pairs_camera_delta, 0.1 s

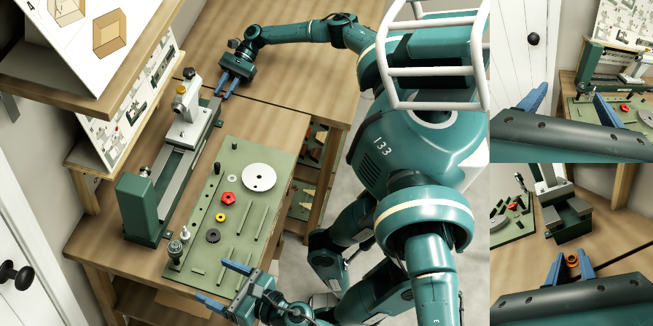R -69 -216 1777, -50 86 -9, -84 -46 29, 25. L -64 249 1215, -82 -28 49, 54 -66 53, 86. Base. Camera 1324, 4 -59 -80

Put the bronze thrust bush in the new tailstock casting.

R: position x=+0 y=+0 z=+0 grip=-13
